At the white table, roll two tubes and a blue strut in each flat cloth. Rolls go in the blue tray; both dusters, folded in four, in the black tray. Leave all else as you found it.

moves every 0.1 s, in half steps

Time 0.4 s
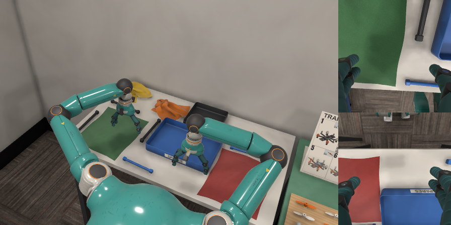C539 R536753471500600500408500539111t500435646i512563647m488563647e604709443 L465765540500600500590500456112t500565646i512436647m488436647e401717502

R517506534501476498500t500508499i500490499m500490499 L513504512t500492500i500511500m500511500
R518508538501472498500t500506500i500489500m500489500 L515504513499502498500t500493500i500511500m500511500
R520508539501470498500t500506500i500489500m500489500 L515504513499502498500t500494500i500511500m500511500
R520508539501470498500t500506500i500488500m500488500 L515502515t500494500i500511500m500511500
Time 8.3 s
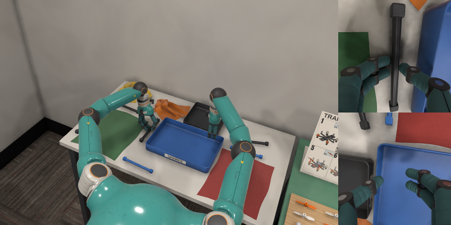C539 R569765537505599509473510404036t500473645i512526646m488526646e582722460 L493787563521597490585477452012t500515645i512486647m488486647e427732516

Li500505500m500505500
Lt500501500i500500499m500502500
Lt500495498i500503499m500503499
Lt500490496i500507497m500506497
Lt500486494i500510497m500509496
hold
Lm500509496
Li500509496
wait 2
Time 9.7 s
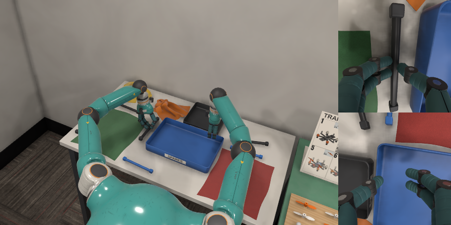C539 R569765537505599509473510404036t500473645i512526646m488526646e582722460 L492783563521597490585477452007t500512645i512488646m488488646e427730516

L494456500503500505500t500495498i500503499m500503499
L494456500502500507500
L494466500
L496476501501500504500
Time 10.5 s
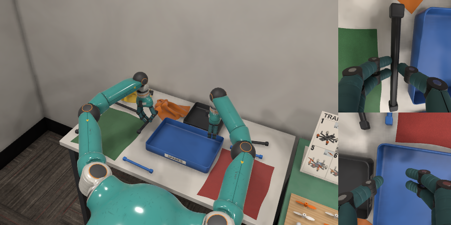C539 R569765537505599509473510404036t500473645i512526646m488526646e582722460 L490773564516598492586483451008t500513645i512487646m488488647e428726516

L507488483499486502500
L510480474499478502500
L511478468499472502500
L514478465499468502500
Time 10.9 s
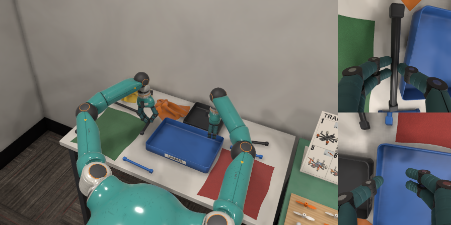C539 R569765537505599509473510404036t500473645i512526646m488526646e582722460 L492769559515599495592484465008t500513645i512487646m488488647e426724515

L517482463499468504500
L517488461499470502500
L517496461500470500500
L517500461500468500500
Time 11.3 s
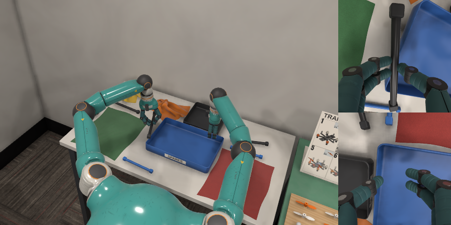C539 R569765537505599509473510404036t500473645i512526646m488526646e582722460 L495767551515599499598485487008t500513645i512487646m488488647e423722514

L518500459501468498500
L518500457501468498500
L520500458501470498500
L522500458499470498500e499490498
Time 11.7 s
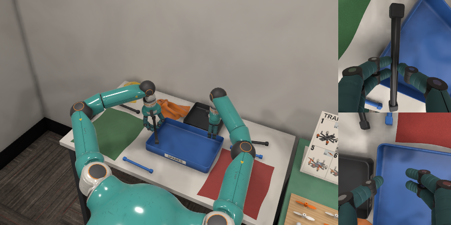C539 R569765537505599509473510404036t500473645i512526646m488526646e582722460 L499767542516599503598484510008t500513645i512487646m488488647e421721513

L520500458499468498500e499490498
L520500458501468498500e502490499
L523500457501470498500
L523500455501470498500
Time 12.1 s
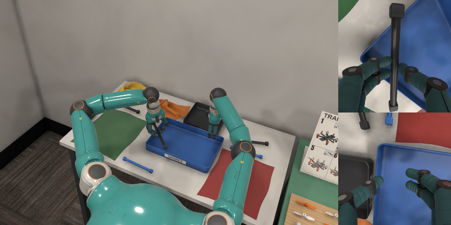C539 R569765537505599509473510404036t500473645i512526646m488526646e582722460 L504767532516598507593483532008t500513645i512487646m488488647e422719513

L523500455501468498500
L525500455501468498500
L526500453501468498500
L526500453501468498500
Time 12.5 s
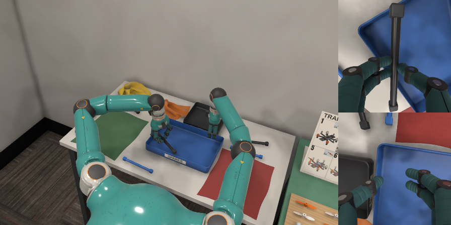C539 R569765537505599509473510404036t500473645i512526646m488526646e582722460 L509767524515598511584481550008t500513645i512487646m488488647e426717514

L526500451501470498500
L526500451501470498500
L528500452501468498500
L529500450501468498500
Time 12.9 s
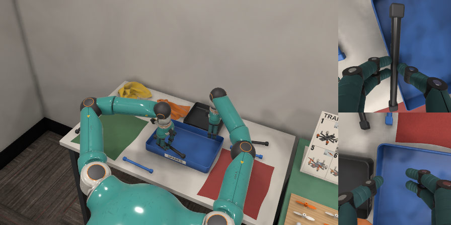C539 R569765537505599509473510404036t500473645i512526646m488526646e582722460 L515767512513598516568479570008t500513645i512487646m488488647e433716515

L529500448501470498500e543480502
L529500448501468498500e552482500
L529500450501470498500e554490501
L527500458499476498500e546490499
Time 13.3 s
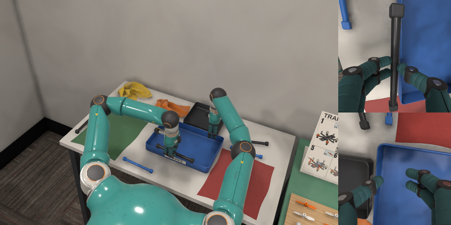C539 R569765537505599509473510404036t500473645i512526646m488526646e582722460 L521767501510598520550478584008t500513645i512487646m488488647e444713515

L519498470499482498500e532488497
L509500484501490498500e517496499
hold
hold
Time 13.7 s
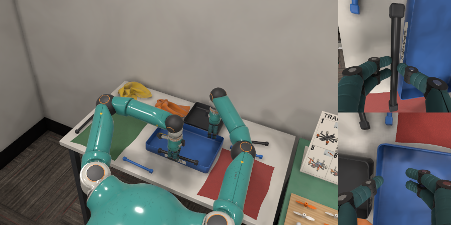C539 R569765537505599509473510404036t500473645i512526646m488526646e582721460 L523767497510597521542477588008t500513645i512487646m488488647e448711515

hold
Lt500495498m500505498 B501499500
B502495500
B504489500
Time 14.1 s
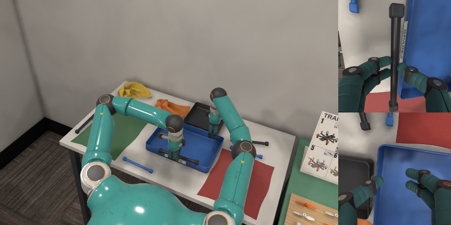C539 R570765537505599509473510404036t500473645i512526646m488526646e583722460 L524767497510597520543477588008t500513645i512487646m488488646e449711515

B507483500
B509478500
B511474500
B512470500
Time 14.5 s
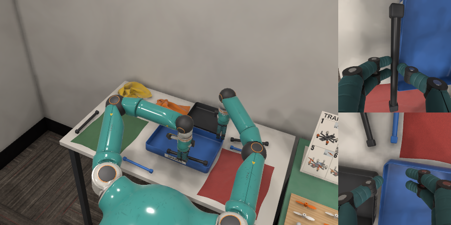C539 R581765536505599509473510404036t500473645i512526646m488526646e593722460 L535767496510597521543477588008t500513645i512487646m488488646e459711514

B514467500
B515465500
B515464501
B515464501
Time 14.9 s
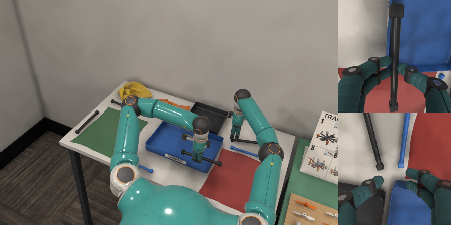C539 R597765535505599509473510404036t500473645i512526646m488526646e609722459 L552767496510597521542477588008t500513645i512487646m488488646e475711513

B515464500
B514465500
B513468500
B512472500
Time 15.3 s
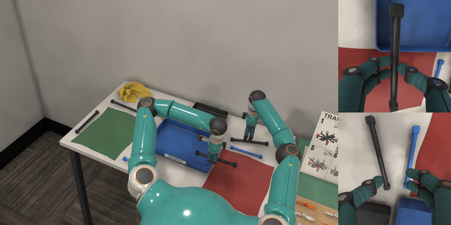C539 R613765534504599509473510404036t500473645i512526646m488526646e625722458 L568767495510597521543477588008t500513645i512487646m488488646e491711512

B510476500
B508481500
B506486500
B503491500
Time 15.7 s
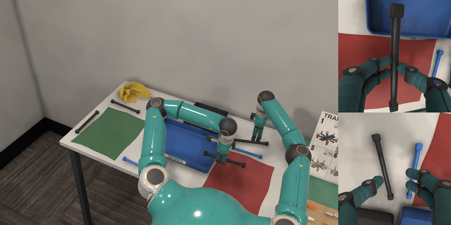C539 R621765534504599509473510404036t500473645i512526646m488526646e634722457 L576767494510597521543477588008t500513645i512487646m488488646e500711512

hold
hold
hold
hold
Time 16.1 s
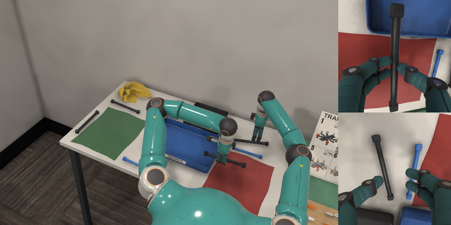C539 R621765534505599509473510404036t500473645i512526646m488526646e635722457 L576767494510597521542477588008t500513645i512487646m488488646e501711512

hold
hold
hold
R498504508500498500500t500503500i500497500m500497500 L508500488
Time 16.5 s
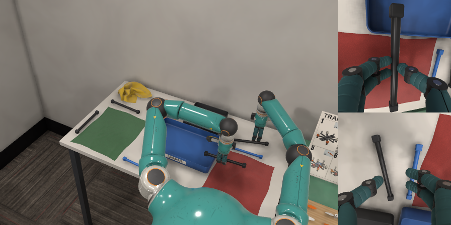C539 R621765534505599509473510404036t500473645i512526646m488526646e635722457 L576767494510597521542477588008t500513645i512487646m488488646e501711512

R496508515500496500500t500505499 L516502471
R492514521502492501500t500503500 L527504458500502500500
R491520524502490501500t500506498i500496499m500496499 L531506449
R492524527502490501500t500499500i500501500m500501500 L531508449500502500500
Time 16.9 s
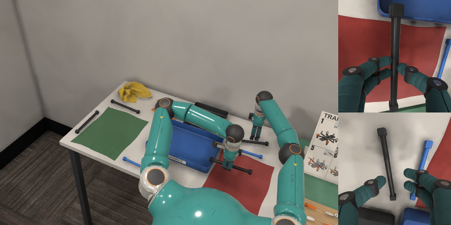C539 R620769539503599510479510403027t500478644i512522646m488522646e629723460 L582768484510597521543477587008t500513645i512487646m488488646e509711511

R493524525504490501500t500499501i500500501m500500501 L526512453500504500500
R495524519504490501500i500501501m500501501 L522514460
R498528516502490501500 L519518464498502499500
R498530514 L515522471498502499500
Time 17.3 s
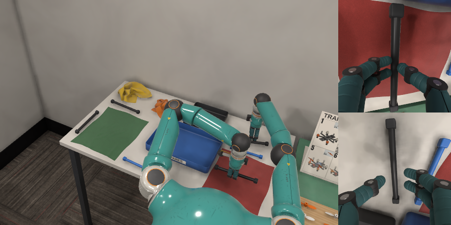C539 R619774543502599512486512402030t500476646i512523647m488523647e622726462 L586771476510597520545477586008t500513645i512487646m488488646e519712509

R499532512 L509530476
R500532508 L505540481
R502532507 L504550485
R503528505 L503546490e515516498
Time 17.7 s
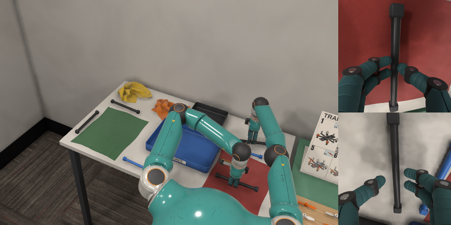C539 R619781545502599512486512402030t500476646i512523647m488523647e617729463 L587780472510598520545478586008t500513645i512487646m488488646e524716509

R499520502 L502534494e508512500
R500512500 L501518498
hold
hold
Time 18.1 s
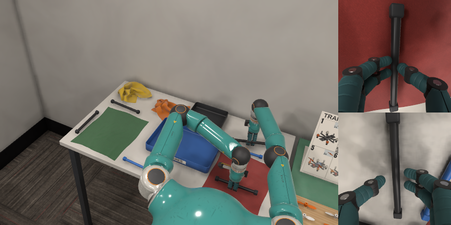C539 R619783545502599512486512402030t500476646i512523647m488523647e617731463 L587784471511597520545478586008t500513645i512487646m488488646e525718509

hold
L500500500
L500502500
L500504500
L500504500
L500504500
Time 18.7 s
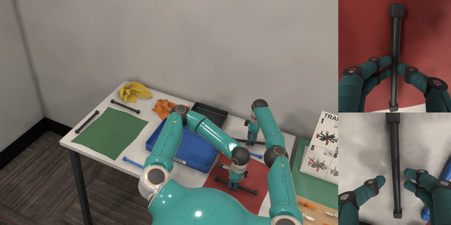C539 R619783545502599512486512402030t500476646i512523647m488523647e617731463 L587784471511597520545478586008t500513645i512487646m488488646e525718509

L500504500
L500504500
L500504500
L500504500
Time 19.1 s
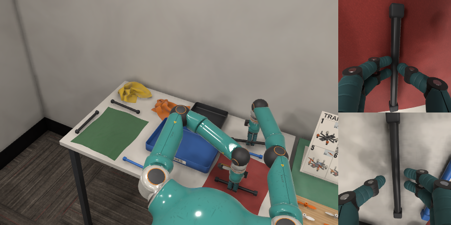C539 R619783545502599512486512402030t500476646i512523647m488523647e617731463 L587785471511597520545478586008t500513645i512487646m488488646e525719509

L500504500
L500504500
L500504500
L500504500
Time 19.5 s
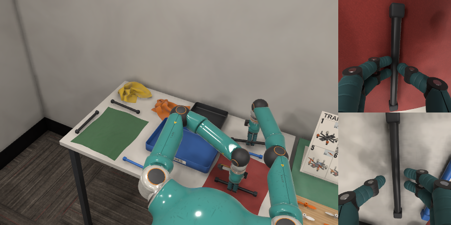C539 R619783545502599512486512402030t500476646i512523647m488523647e617731463 L587786471511597520545478586008t500513645i512487646m488488646e525719509

L500506500
L500506500
L500500500
hold
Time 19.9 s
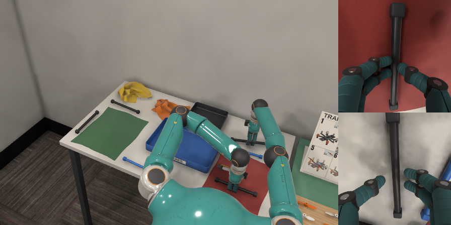C539 R619783545502599512486512402030t500476646i512523647m488523647e617731463 L587786471511597520545478586008t500513645i512488646m488488646e525720509

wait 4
Lt500496499m500504499
Lt500499500i500501500m500501500
Lt500501500i500499500m500499500
Lt500502500i500498500m500498500
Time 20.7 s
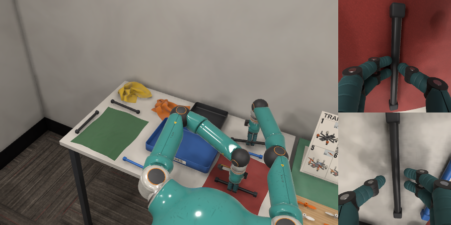C539 R619783545502599512486512402030t500476646i512523647m488523647e617731463 L587786471511597520545478586010t500514646i512487646m488487647e525720509

Lt500503500i500496500m500497500
Lt500504500i500495500m500496500
Lt500506500i500494500m500493500
Lt500505500i500495500
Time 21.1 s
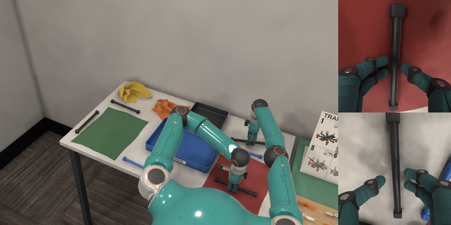C539 R619783545502599512486512402030t500476646i512523647m488523647e617731463 L587786471511597520545478586020t500519646i512482646m488482646e525720509

Lt500504500
hold
hold
hold
L497482497i500499501
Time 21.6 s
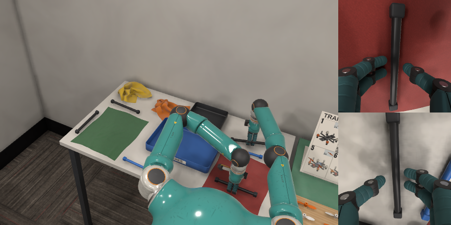C539 R619783545502599512486512402030t500476646i512523647m488523647e617731463 L587786471511598519545478586025t500522646i512480646m488480646e525720509

L495466495499500502500i500498501
L491454493498500501500i500499500
L488454492495500503500
L481460495495500505500i500501500
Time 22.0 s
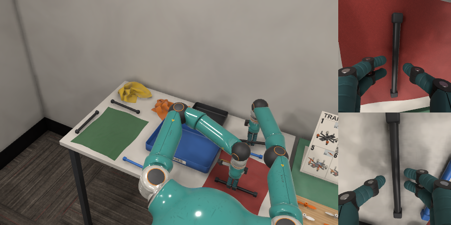C539 R619783545502599512486512402030t500476646i512523647m488523647e617731463 L585777470509598517546480587026t500522646i512479647m488479646e523715509

L474470497493500504500
L463476500491500504500
L453478503490500506500
L444480507492500506500
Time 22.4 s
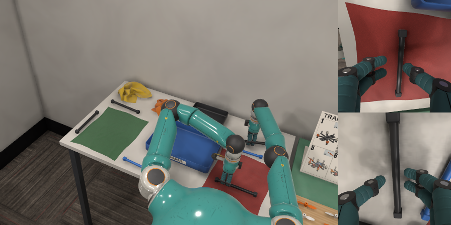C539 R619783545502599512486512402030t500476646i512523647m488523647e617731463 L576771470506599511546487588026t500522646i512479647m488479646e516713510

L435484509492500506500
L426486512490500506500e419494506
L418488516490500506500e408496503
L410490518493500504500e395500497
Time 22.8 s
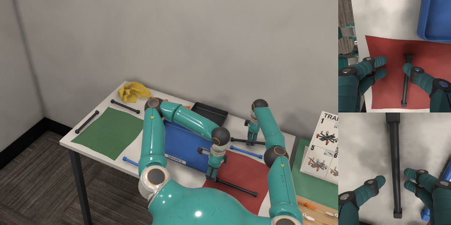C539 R619783545502599512486512402030t500476646i512523647m488523647e617731463 L560768473503600505547495588026t500522646i512479647m488479646e499712512

L405494519493500504500e391502488
L418498516493500504500
L438498512495500505500
L467500507
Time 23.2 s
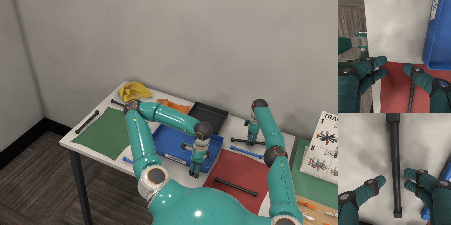C539 R619783545502599512486512402030t500476646i512523647m488523647e617731463 L544767476500600500547499588026t500522646i512479647m488479646e478713509

hold
hold
hold
hold
R500502500
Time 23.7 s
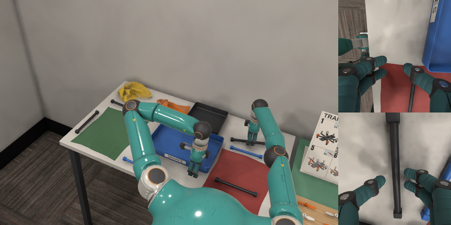C539 R619783545502599512486512402030t500476646i512523647m488523647e617731463 L544768476500600500547500588026t500522646i512479647m488479646e476713509

R500504500
R500506500
R500506500
R500506500
